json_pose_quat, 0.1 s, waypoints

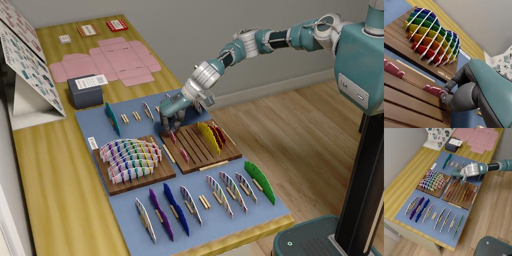R 585 -256 63, 9 -8 -99, 99 -6 10, 0, tips 15 39 124, 17 51 125, 6 45 62, -10 42 56, -22 41 51. Camera 956 889 947, -29 -75 -59, -93 37 -1
{"arm": {"position": [0.585, -0.256, 0.063], "rotation": [0.061, 0.729, 0.681, 0.006], "gripper": 0.000, "thumb": [0.015, 0.039, 0.124], "index": [0.017, 0.051, 0.125], "middle": [0.006, 0.045, 0.062], "ring": [-0.010, 0.042, 0.056], "little": [-0.022, 0.041, 0.051]}}

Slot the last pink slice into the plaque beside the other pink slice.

{"arm": {"position": [0.585, -0.260, 0.058], "rotation": [0.035, 0.731, 0.681, 0.031], "thumb": [0.016, 0.047, 0.121], "index": [0.018, 0.044, 0.123], "little": [-0.021, 0.041, 0.052]}}
